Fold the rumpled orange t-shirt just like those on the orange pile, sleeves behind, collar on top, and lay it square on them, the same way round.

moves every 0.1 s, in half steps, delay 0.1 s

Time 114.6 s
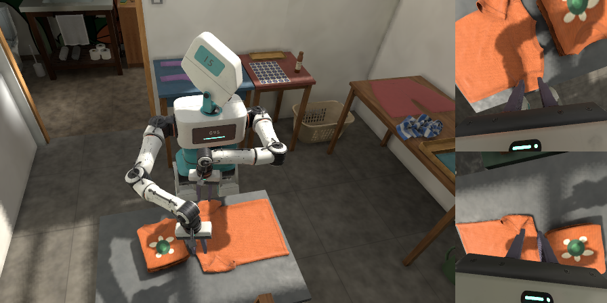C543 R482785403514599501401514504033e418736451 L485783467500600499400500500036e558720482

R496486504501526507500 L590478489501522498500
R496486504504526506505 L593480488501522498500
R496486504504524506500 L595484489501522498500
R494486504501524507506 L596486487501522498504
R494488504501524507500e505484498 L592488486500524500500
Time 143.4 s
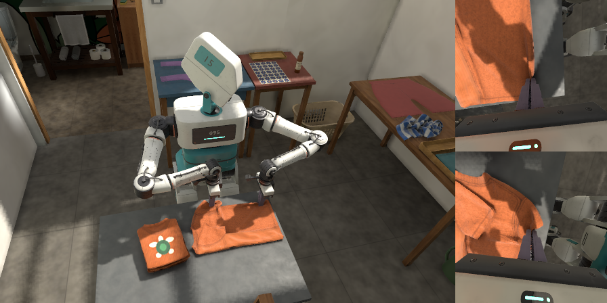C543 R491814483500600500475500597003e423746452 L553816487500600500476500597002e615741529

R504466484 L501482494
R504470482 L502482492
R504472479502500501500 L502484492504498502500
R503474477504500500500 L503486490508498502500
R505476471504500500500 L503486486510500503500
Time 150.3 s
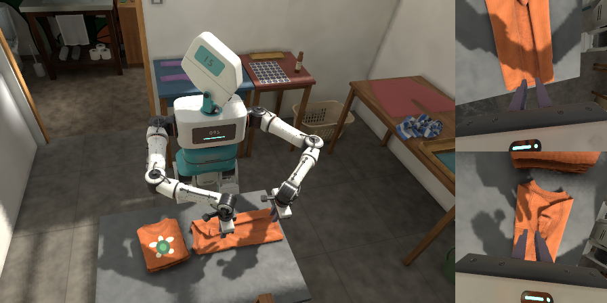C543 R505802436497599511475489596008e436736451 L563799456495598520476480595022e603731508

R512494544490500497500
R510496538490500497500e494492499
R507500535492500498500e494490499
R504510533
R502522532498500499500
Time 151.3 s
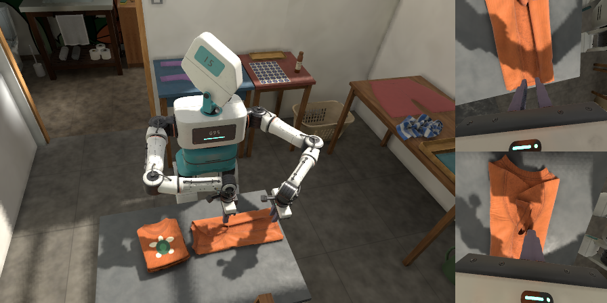C543 R508809455500600499475501597000e433739451 L563799456495598520476480595022e603732508

R499508493
R495504484
R494504477
R492502471
R490502470
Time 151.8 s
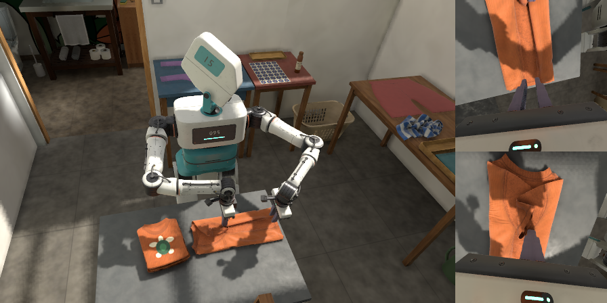C543 R507812452500600500475500597000e432741451 L563799456495598520476480595022e603732508

R490500470
R492500471
R489500472
R487500476
R485500477
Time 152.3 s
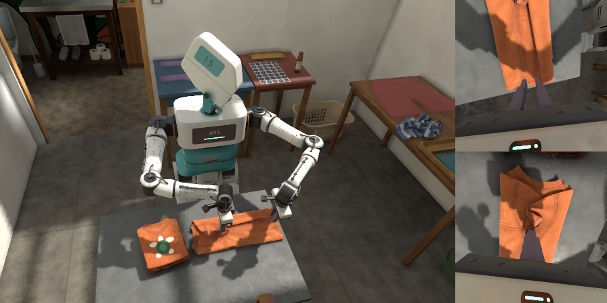C543 R505812444500600500475500597000e430741451 L563799456495598520476480595022e603732508

R486500475
R486500475
R486500475
R486500475
R487500473
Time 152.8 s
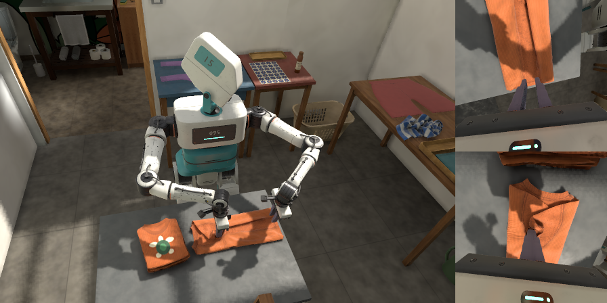C543 R501812437500600500475500597000e427741451 L563799456495598520476480595022e603732508

R488500470
R492498467
R493496465e505490498
R496496464
R494494468
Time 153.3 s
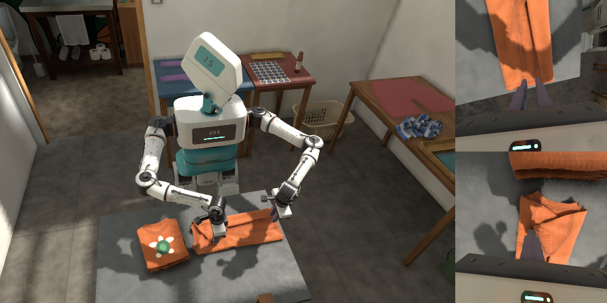C543 R498811429500600500475500597000e426740451 L563799456495598520476480595022e603731508

R491492473
R488486479
R487480482
R485470486
R484462487
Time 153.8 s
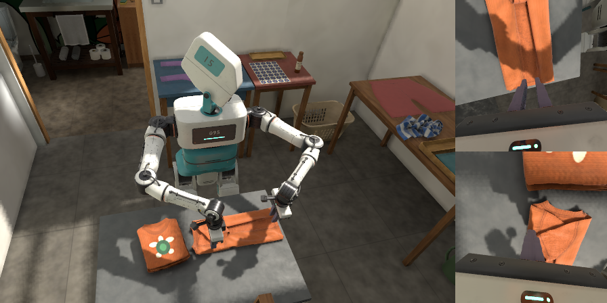C543 R495808422500600500475500597000e426738451 L563799456495598520476480595022e603731508

R483454489
R484452492
R490470497
R496490498
hold
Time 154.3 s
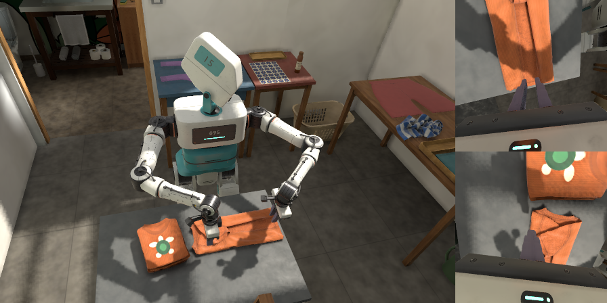C543 R491797419500600499475501597000e422733450 L563799456495598520476480595022e603731508

hold
R496498500500488500510e501500498 L477490506496486498503e503488504
R490494497500476500500 L453478513492474498505
R487492498500472500500e491492500 L443474516491472496500
R489494499500470500516e491488500 L444478514491472496503
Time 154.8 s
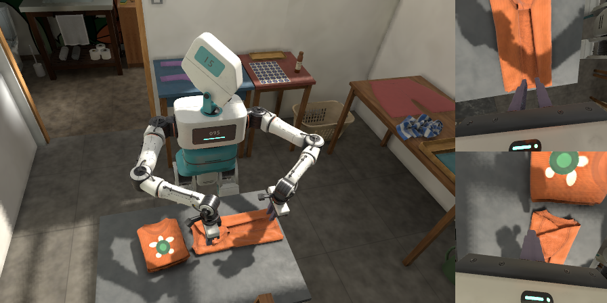C543 R490797419500600500466500594000e422733450 L558797457494599516467483593026e603730508

R492496498500470500500 L445482513493470496500
R490496497500472500505 L444484510492470498500
R490496497500472500500 L442484509490472497500
R490496497500470500505 L444488510491472496504
R490498497500470500500 L443490507493470496500
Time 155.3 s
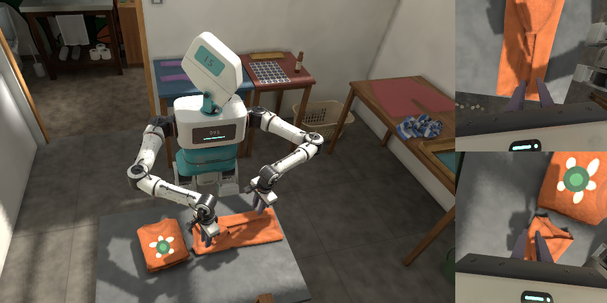C543 R487795418500600500441500581021e419731451 L542791460495600506442493581029e601726506

R490498497500472500505 L444492505493470496500
R492500498500472500500 L445492504491470496500
R492500498500472500505 L444494501491470496503
R492500498500472500500 L444498501492472498500e461482471
R490500497500472500500 L445500499492472498500e457486470
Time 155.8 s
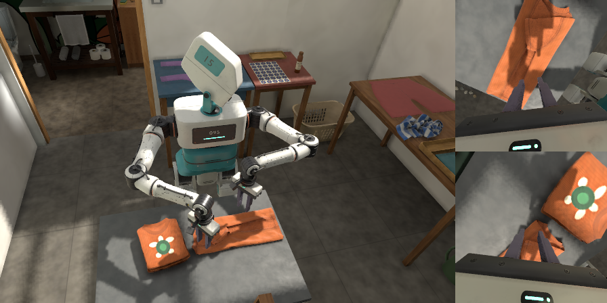C543 R485795418500600500421500561036e417731451 L526789461500600497421502562036e593723498

R492500498500472500500 L443500498494470499500e457494470
R492502498500470500500 L441502497495470502500e454498470
R492504498500470500500 L442506496496472503500e455500473
R492504498500472500500 L440508495498472504500e453500474
R492506498500472500500 L439512496498472504500e445498475
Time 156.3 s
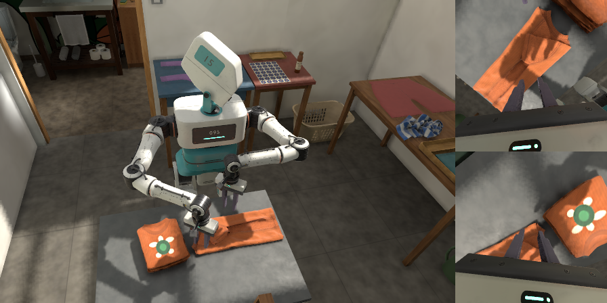C543 R483795417500600500407500537036e415731451 L510789460502600491407505537036e580721490

R492508498500472500500 L439514496496472503500e445504477
R493508501500472500500 L440514495496472503500e444508479
R493510501500472500500 L439516492496470503500
R493510501500470500500 L437520491496470504500
R493512501500470500500 L437524491496472504500
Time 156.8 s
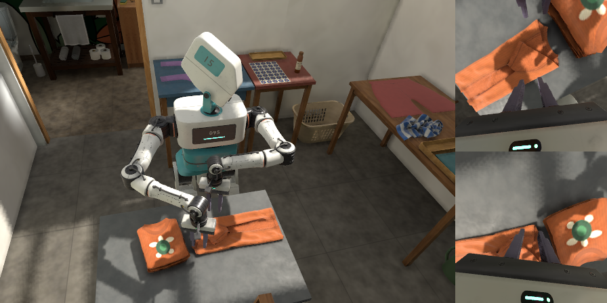C543 R480797417500600500401500510036e414733451 L493793459503599490401504510036e564722483

R493512501500472500500 L437526491496472503500
R493512501500472500500 L438528489496472503500
R493514501500472500500e496498500 L437528487496472503500
R493514501500474500500 L442528487496474503500e436510497
R496506500498484499500 L463518493496484503500e462506499
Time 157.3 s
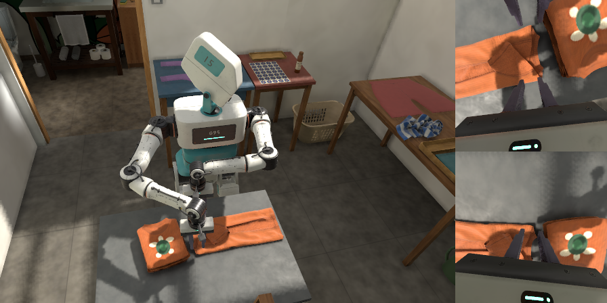C543 R478801417500600500402500482036e412734452 L476801456504599488402502482036e546727480

Le491500500
hold
hold
hold
R500500500 L500500500
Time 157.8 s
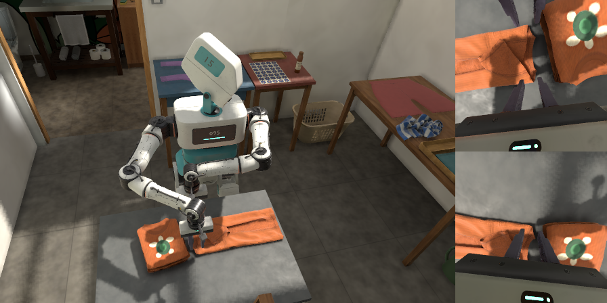C543 R478802417500600500403500475036e411734452 L471803455504599486403500475036e542727480

R500508500 L500506500
R500518500 L500516500
R500528500 L500526500
R500534500 L500534500
R500540500 L500536500
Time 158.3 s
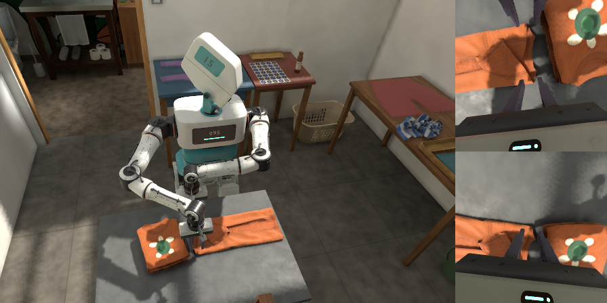C543 R478805417500600500403500475036e411735452 L471806455504599486403500475036e542729480

R500540500 L500536500
R502536501 L500534500
R499532502 L500528500
R499522502 L500518500
L500510500
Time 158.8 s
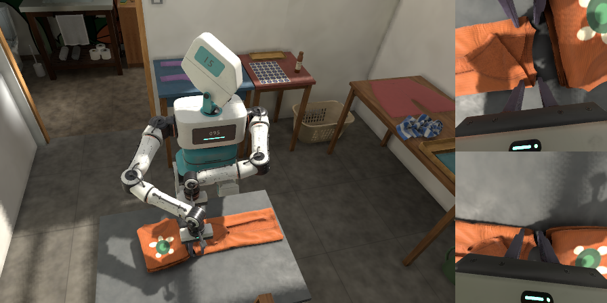C543 R478815417500600500403500475036e411740452 L471816455504599486403500475036e541734480

R500502500
hold
hold
R503502499502500501490 L504502502500500500490
R506502501502500501480 L505502503500500500480
R510502503 L508504502
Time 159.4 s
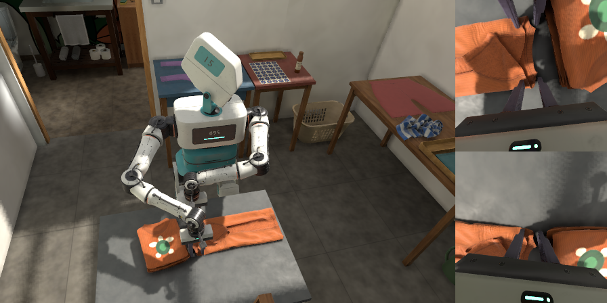C543 R478816417501600500403501475036e412741452 L471816455504599486403500475036e541735480

R510502503500500500464 L511504501502500501464
R508502502 L511504501
R508502502 L508504502
R508502502 L510504503500500500500
R508502502 L510504503
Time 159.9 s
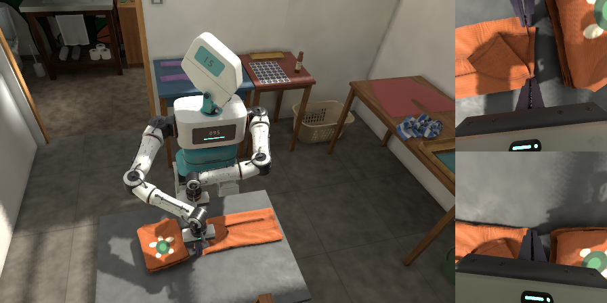C543 R480816418501600500403501475003e414741452 L473816455504599486403500475003e543735480

hold
L504504500
hold
hold
R504494500 L506496501
R508484502497500501500 L508486502498500499500
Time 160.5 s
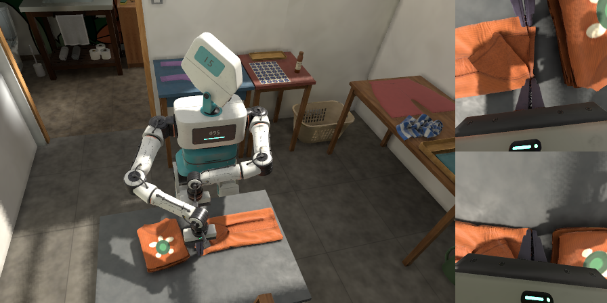C543 R481816418500600500403501475003e414741452 L475816456503599486403500476003e544735480

R510476503 L511476501
R510470503498500499500 L512472504498500499500
R512468504498500499500 L512468504e512476499
R512468504 L512468504498500499500e513474502
R513468502 L512470504e511480501
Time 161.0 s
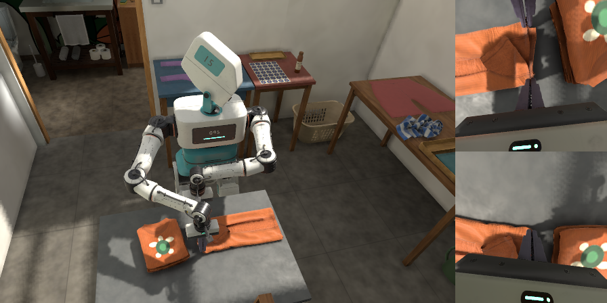C543 R484809419501600498403500475003e415738451 L478809456504599485403500476003e548731480

R510472503498500499500 L511470501e513480502
R508472502 L509472500498500499500e506484501
R507480504 L507480504e506490501
R506490501 L504490502
R503498499
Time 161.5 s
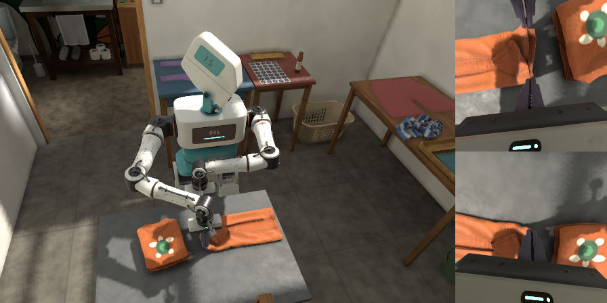C543 R487802420501600497403500475003e417734451 L480802457504598483403500476003e551726480

hold
hold
R516488504497500501500 L516488504499500502500
R532476507495500502500 L530476508496500503500
R539472511 L536472509496500504500
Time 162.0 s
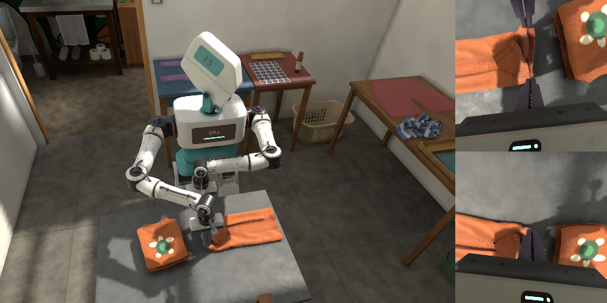C543 R489800420501600496403500475003e418734451 L482800458504598482403499476003e552725481

R538474510496500503500 L536474509498500504500
R538478508 L534478508498500504500
R538482508496500500500 L536482509
R540486509496500500500 L537486507496498503500
R540492509495500502500 L536492509496498503500
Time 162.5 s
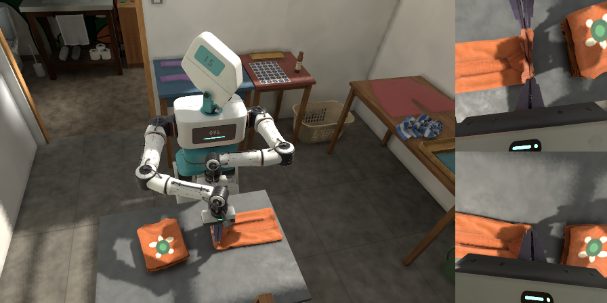C543 R500794423500600492403498475003e428731450 L492794460500598479403495476003e565722484

R540496509 L538496510497500505500
R540500509496500500500e536492504 L538500510497500505500e550498521
R542500510e537492503 L538502510496500504500e545494522
R542500510496500498500 L538500508496500504500
R540502509 L538500508497500505500
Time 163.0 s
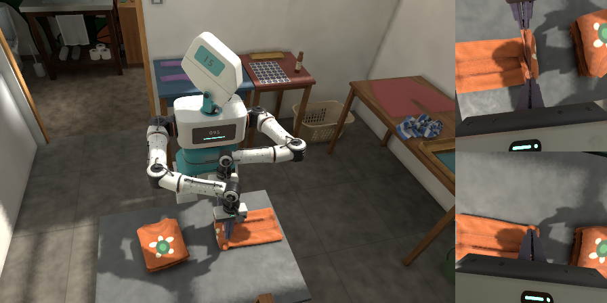C543 R512793426499599489403496475003e438729451 L503793463496597475404489476003e578721489

R542504510497500501500 L539502511497500505500
R544504511496500500500 L539504511496498504500
R542504510496498500500 L540506509496498504500
R542506510496498500500 L540506509496500504500
R544508511 L542508510496500504500
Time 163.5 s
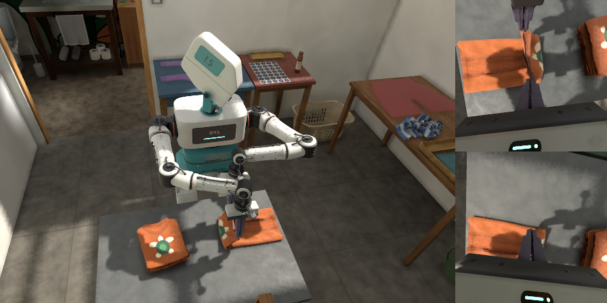C543 R523794428499599486403495475003e449729454 L514794465491595471404484475003e592723497

R544510511496500500500 L542510510496500504500
R540510509 L539510511497500505500
R526506506 L523506507
L508502502
hold
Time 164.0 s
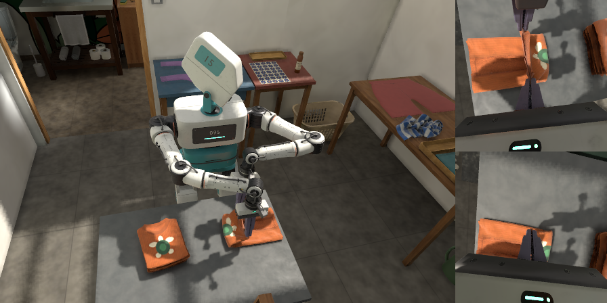C543 R533796431499599484403495475003e460730458 L523796468487594468405479476003e603726508

hold
hold
hold
L498500499
R498500499 B500500502
R496500498500502500500 L496500498 B500500504
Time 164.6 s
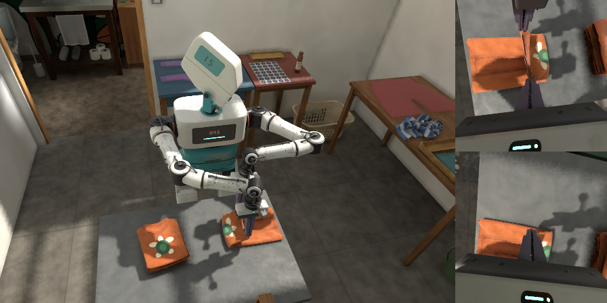C543 R533796431499599484403495475003e460730458 L523796468488594469405480476003e603726508

R495500497 L496500498 B500500506
R492500498500502500500 L495500497500502500500 B500500509
R488500496 L493500496500504500500 B500500511
R486500493500504500500 L489500495499504502500 B500500513
R482500491500506500500e483494494 L487500494499504502500 B500500515
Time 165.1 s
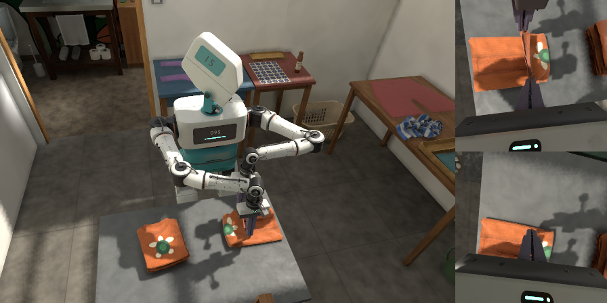C543 R534796431500599484404495473003e460731456 L524796468488594468405480475003e604726510

R479500492500506500500e484494492 L486500493500504500500 B500500517
R474500489499506502500e478498491 L481500493500506500500 B500500519
R470500489499506502500e476496490 L480500490500506500500 B500500520
R469500487502506501500 L479500489500508500500e484492483 B500500521
R467500486502508501500 L476500490500508500500e485496481 B500500522
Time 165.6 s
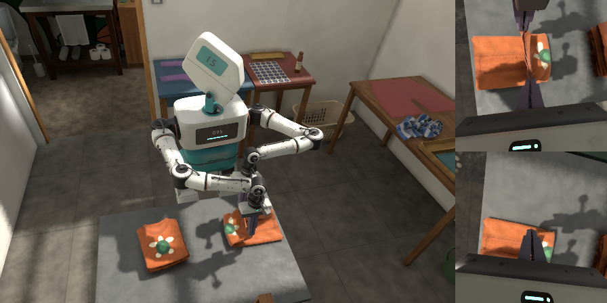C543 R536796432500599483404495472003e462729452 L525797469489594468406480473003e603726515

R465498485500508500500 L475498487499508502500e484496483 B500500523
R465500485500508500500 L475500487499508502500e482498482 B500500523
R462500486500508500500 L475500487500508500500e481500479 B500500523
R462498483500510500500 L473498487500510500500e480504477 B500500522
R462502483499510502500 L470500487500510500500e484502479 B500500522
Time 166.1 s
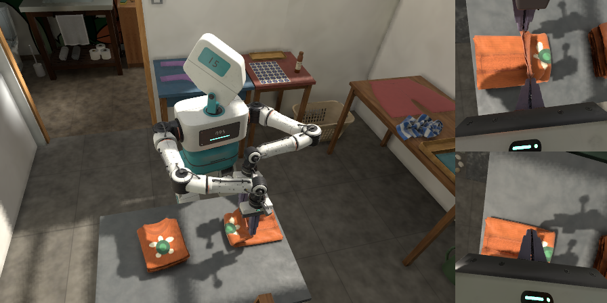C543 R537796433500599484404495471003e462730447 L526796469489594468406480472003e602725520

R463502484499508502500 L472502488499508502500 B500500522
R462502486500508500500 L475502487499508502500 B500500521
R463498484500508500500 L475498487500508500500 B500500519
R465500485502508501500 L475498487500508500500 B500500518
R467500486502508501500 L477500488498508499500 B500500517
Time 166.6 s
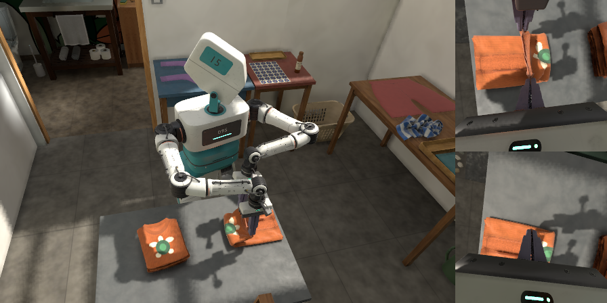C543 R537796432500599483404495471003e462729441 L525796469489594468406479473003e600726524

R470500487500508500500 L479500492500508500500 B500500515
R472500488499506502500 L482500491500506500500 B500500512
R474500489499506502500 L482500491500506500500 B500500510
R476500490500506500500 L484500492 B500500508
R481500493500504500500 L487500494499504502500 B500500506
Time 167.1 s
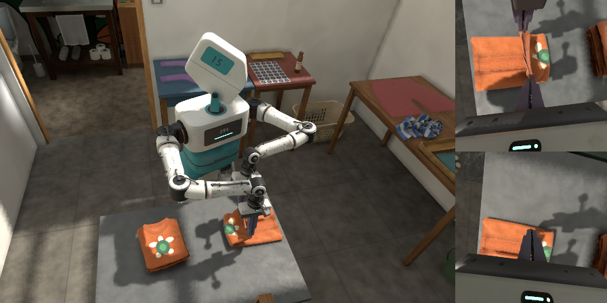C543 R535796432499599484404495473003e461730438 L524796468489594468406480474003e598726526

R487500496500502500500 L491500496 B500500503
R489500495500502500500 L493500496500502500500
R491500496500502500500 L493500496500502500500
R495500497500502500500 L496500498500502500500
hold
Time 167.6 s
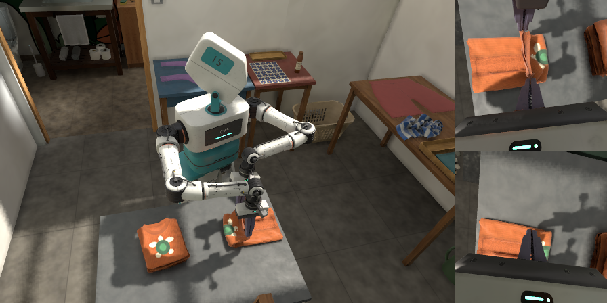C543 R533796431499599484403495475003e458730436 L523796468488594468405479476003e597727525

R500500500
hold
R498500499 L498500499
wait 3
R504500502 L504500502
R526500506 L524500505498500504500
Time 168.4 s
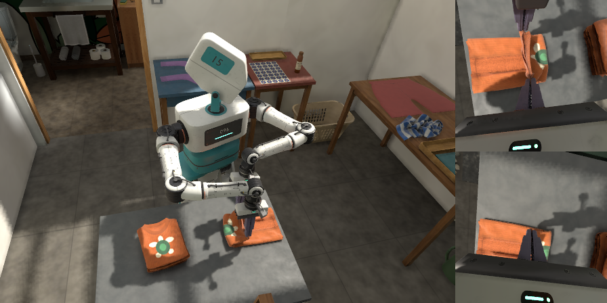C543 R532796431499599484403495475003e458730436 L523796468488594468405479476003e596727525

R550502512497500501500 L548502511496500507500
R560504514496500500500 L557502515496500509500
R555504514496500498500 L554502513496498509500
R550504512496500498500 L548504511494498508500
R550506512496500498500 L548506511494500508500
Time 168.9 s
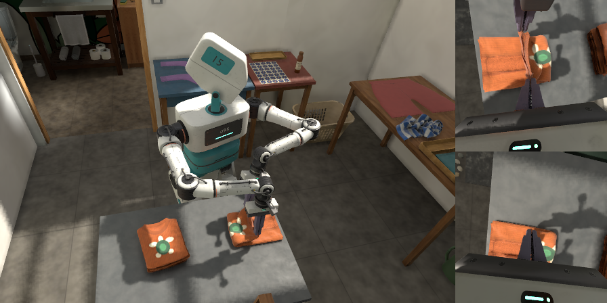C543 R544797434499598482403495475003e470730440 L534797470482592465407473476003e606730538

R548508511496500498500 L547508513496500507500
R545508509496500498500 L544508511496500507500
R542508510496500498500 L538508508496500509500e521506557
R540508509496500498500 L536510509496498509500
R537508507496500500500 L535508506494498508500
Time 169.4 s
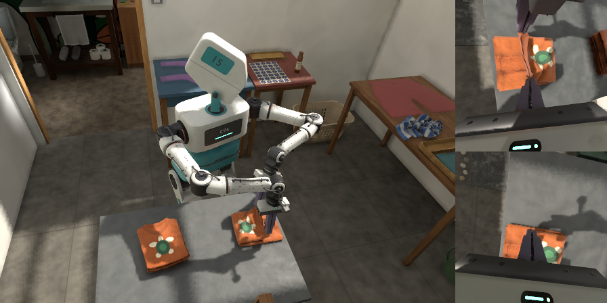C543 R557799437500598479403495475003e482732447 L546799473475589461409465478003e614733555

R532510507496500500500 L532510507496500509500
R530510506496500498500 L530512506497500510500
R529512505497500496500 L526512506498500508500
R526516506 L524514505498498508500
R524518505497500496500 L524518505497500510500
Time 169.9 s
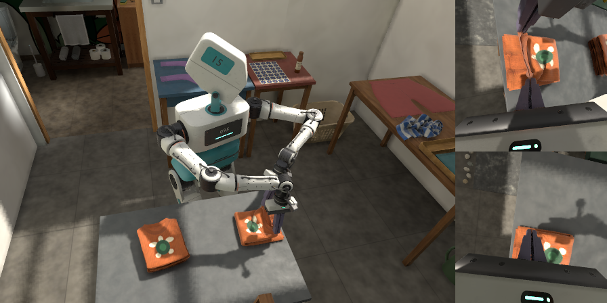C543 R566802438501597476403495476003e490733454 L555802475469585457412457478003e616736567

R522518504 L522520504497500510500
R521520504 L521520504498500508500
R516522504498500499500 L516522504498500508500
R513522504496500498500 L514522503498500508500
R508514502 L508514502
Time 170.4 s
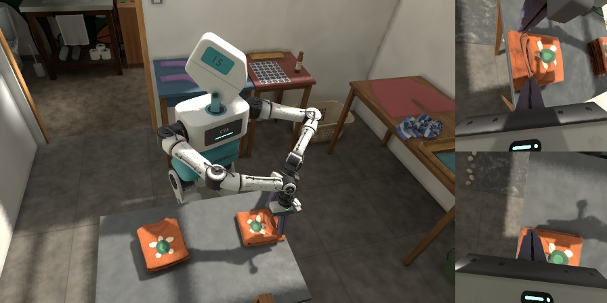C543 R572807440502597475403496476003e495737459 L561807476462581455417449479003e616740574

hold
hold
hold
R502502501502500501500 L501504503503502504500
R503506499 L503506504505504507500
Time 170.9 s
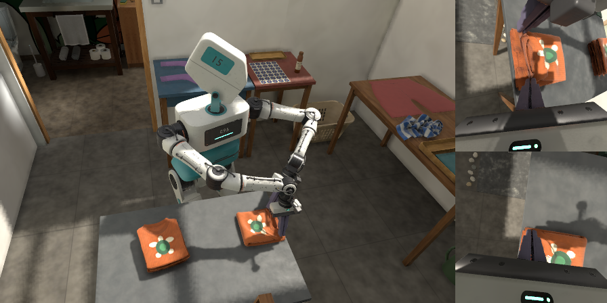C543 R573809440503596474403497476003e496738460 L562809477460580455417447480003e616741575

R504510500502500501500 L504508504504504509500
R504510500504500500500 L506510505504506509500
R504510500 L506510505507506508500
R504508500502500501500 L504508504505504507500
L503504504503502504500
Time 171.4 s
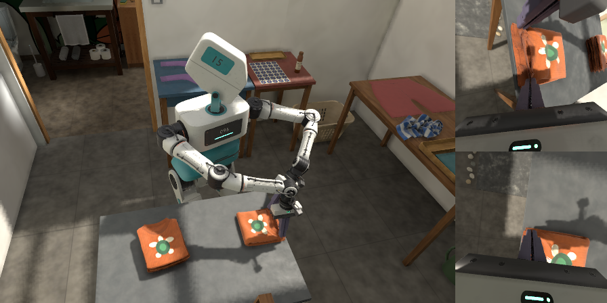C543 R574811440503597477403497476003e498739462 L563811478452579461421442481003e616743575

L501500503
hold
hold
R501500498500500500521 L500498500502500501517
hold
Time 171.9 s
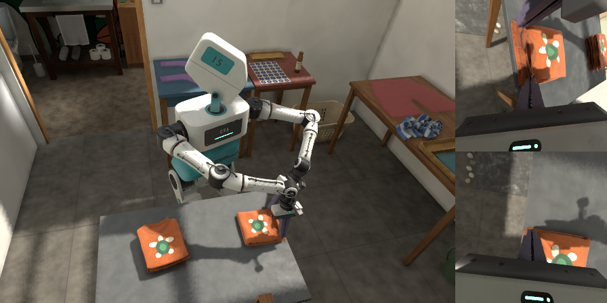C543 R574812440502597477403496476003e498739463 L564812478451579463421441481003e616743575

R500498500 L500498500
hold
hold
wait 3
R508502502501500498500 L504500502501500498500
R517502502502500496500 L505500503502500496503
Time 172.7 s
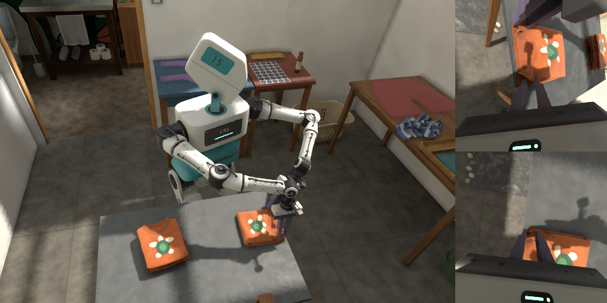C543 R574811440502597477403496476024e498739463 L564811478451579463421441480020e616743574

R521500504503500495500 L507500504502502496503
R519500503503500495503 L509502504502502496500
R515500501503500495500 L512500504502500496500
R514500503503500495500 L512500504503500495500
R513500502501500494500 L512500504e501490498
